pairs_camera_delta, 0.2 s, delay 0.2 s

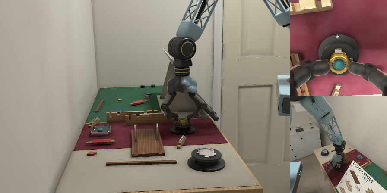R 146 88 1327, 4 97 25, 100 -2 -8, 31, tips 0 -27 158, 30 124 157, 0 27 161, -30 125 156. Base. Camera 468, -4 -97 -25

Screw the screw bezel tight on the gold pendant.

position x=+0 y=+0 z=+0 rotation rx=+1.2 ry=+32.0 rz=+8.1 grip=-16 thumb thumb_x=+0 thumb_y=+1 thumb_z=-1 index index_x=+0 index_y=-6 index_z=+5 middle middle_x=+0 middle_y=-6 middle_z=-2 ring ring_x=+0 ring_y=-7 ring_z=+6 | base forward=+0 left=+0 turn_left=+0.0
